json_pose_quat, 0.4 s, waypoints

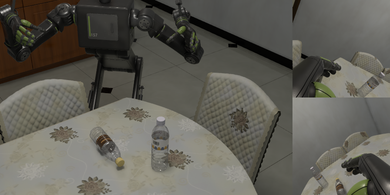R 523 -169 378, 3 93 -35, 99 1 12, 96, tips 15 -12 123, 21 106 124, 4 106 125, -13 107 122, -28 104 102. L 367 424 309, 85 -38 -35, -41 -91 0, 96, tips 15 12 123, 21 -106 124, 4 -106 125, -13 -107 122, -28 -104 102. Camera 2057 517 1079, -84 -12 -53, -15 99 1
{"right": {"position": [0.523, -0.169, 0.378], "rotation": [0.367, -0.553, -0.609, -0.435], "gripper": 0.096, "thumb": [0.015, -0.012, 0.123], "index": [0.021, 0.106, 0.124], "middle": [0.004, 0.106, 0.125], "ring": [-0.013, 0.107, 0.122], "little": [-0.028, 0.104, 0.102]}, "left": {"position": [0.367, 0.424, 0.309], "rotation": [0.118, 0.805, -0.172, 0.556], "gripper": 0.096, "thumb": [0.015, 0.012, 0.123], "index": [0.021, -0.106, 0.124], "middle": [0.004, -0.106, 0.125], "ring": [-0.013, -0.107, 0.122], "little": [-0.028, -0.104, 0.102]}}

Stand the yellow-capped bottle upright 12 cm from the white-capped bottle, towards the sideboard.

{"right": {"position": [0.523, -0.170, 0.415]}, "left": {"position": [0.367, 0.424, 0.345]}}
